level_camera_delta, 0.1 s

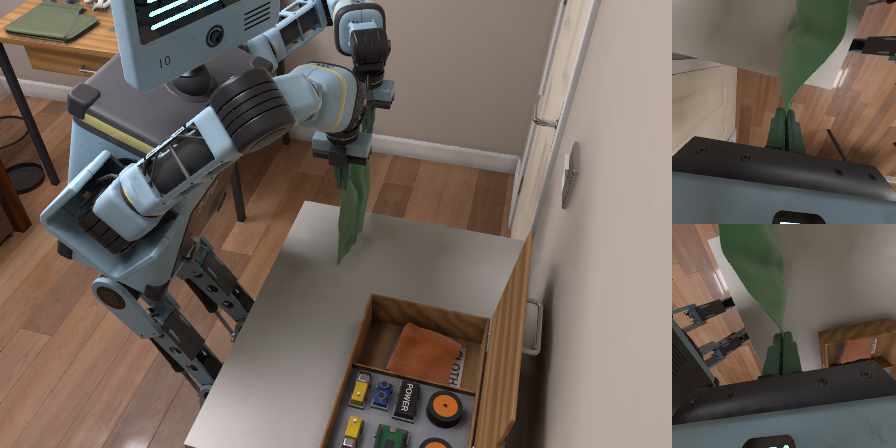R -1 831 1005, -1 100 1, 96 1 -28, 2. L 59 835 1207, 0 100 -1, -96 1 29, 2. Base. Camera 1096, -1 69 73, 100 2 0

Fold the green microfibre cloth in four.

R500500500500500500498 L500500500500500500499 B500500500
